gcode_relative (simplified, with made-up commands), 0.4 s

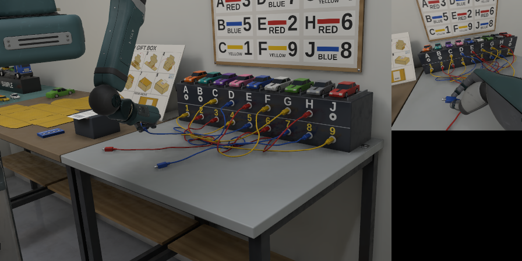R 347 249 73, 12 74 -66, 99 -17 -1, 0, tips 10 38 124, 17 57 125, 6 45 63. Base. Camera -28 -909 407, 41 87 -28, 89 -44 -7

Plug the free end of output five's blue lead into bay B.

G91 G1 X37.5 Y21.7 Z18.8 A0.9 B16.6 C-10.1 S0.0
M100 (thumb) 1.3 0.7 -0.1
